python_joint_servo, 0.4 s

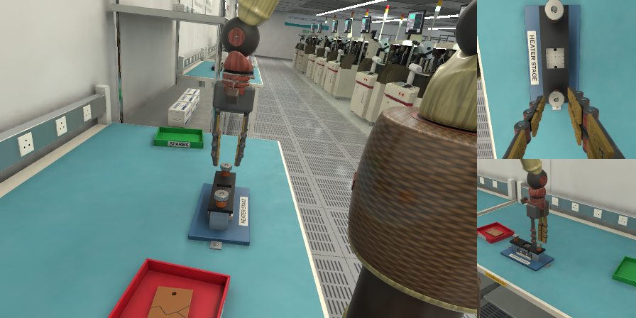R joints -13 16 44 96 2 23 78, 506 112 966, 0 1 -100, 92 39 1, 40. Torso joints 388. Camera 228 767 1257, 33 -86 -38, -91 -39 11
arm.servo_j([-0.221, 0.286, 0.764, 1.682, 0.034, 0.399, 1.363])
arm.gripper.move(0.040)
torso.move(0.388)

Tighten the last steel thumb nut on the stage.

arm.servo_j([-0.230, 0.199, 0.718, 1.725, 0.000, 0.492, 1.402])
